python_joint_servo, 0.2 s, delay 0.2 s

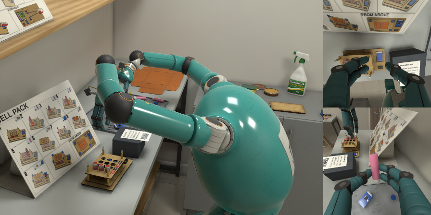R joints 81 82 -37 108 123 -50 48, 542 -127 172, 26 82 -50, 97 -23 13, 13, tips 0 -19 145, 12 11 147, -12 12 146. L joints 133 62 -80 100 -69 99 -34, 484 133 161, 1 7 -100, -21 -97 -7, 36, tips 0 27 145, 12 -26 147, -12 -26 147. Torso joints 383. Base. Camera 28 1426 858, 17 -90 -41, -98 -21 6
right.servo_j([1.409, 1.427, -0.640, 1.887, 2.151, -0.878, 0.838])
right.gripper.move(0.013)
right.move_thumb(0.000, -0.019, 0.145)
right.move_index(0.012, 0.011, 0.147)
right.move_middle(-0.012, 0.012, 0.146)
left.servo_j([2.324, 1.086, -1.396, 1.747, -1.201, 1.725, -0.601])
left.gripper.move(0.036)
left.move_thumb(0.000, 0.027, 0.145)
left.move_index(0.012, -0.026, 0.147)
left.move_middle(-0.012, -0.026, 0.147)
torso.move(0.383)
base.move(0.000, 0.000, 0.000)

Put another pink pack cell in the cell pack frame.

right.servo_j([1.007, 1.272, -0.448, 2.042, 2.335, -0.483, 0.595])
right.gripper.move(0.000)
right.move_thumb(0.000, -0.007, 0.141)
right.move_index(0.012, 0.002, 0.143)
right.move_middle(-0.012, 0.005, 0.144)
left.servo_j([2.432, 0.761, -1.405, 1.432, -1.162, 1.764, -0.490])
left.gripper.move(0.037)
left.move_index(0.012, -0.027, 0.146)
torso.move(0.382)
